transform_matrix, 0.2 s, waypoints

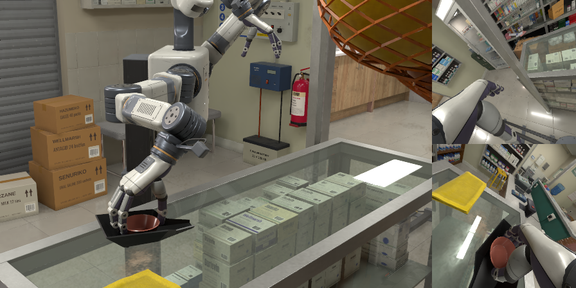R 111 -881 36, 0 0 -100, -79 -62 0, 69, tips 15 7 124, 21 91 126, 4 93 125, -13 89 122, -28 89 109. L 321 -3 279, 0 0 -100, -100 0 0, 96, tips 15 12 123, 21 -106 124, 4 -106 125, -13 -107 122, -28 -104 102. Camera 356 -1839 506, -10 95 -29, 99 11 2
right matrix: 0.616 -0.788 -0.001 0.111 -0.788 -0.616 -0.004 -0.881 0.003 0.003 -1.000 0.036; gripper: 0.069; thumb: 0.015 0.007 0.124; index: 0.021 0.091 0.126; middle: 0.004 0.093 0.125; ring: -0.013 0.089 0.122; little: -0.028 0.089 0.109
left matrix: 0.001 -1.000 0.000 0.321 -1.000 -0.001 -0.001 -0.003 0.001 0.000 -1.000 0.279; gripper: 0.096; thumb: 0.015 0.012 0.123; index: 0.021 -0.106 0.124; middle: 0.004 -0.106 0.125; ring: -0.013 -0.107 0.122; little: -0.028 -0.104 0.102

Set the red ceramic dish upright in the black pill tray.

right matrix: 0.615 -0.788 0.000 0.111 -0.788 -0.615 -0.003 -0.881 0.003 0.002 -1.000 0.035; gripper: 0.063; thumb: 0.015 0.009 0.124; index: 0.021 0.090 0.126; middle: 0.004 0.092 0.125; little: -0.028 0.090 0.109
left matrix: 0.001 -1.000 0.000 0.321 -1.000 -0.001 -0.001 -0.004 0.001 0.000 -1.000 0.279
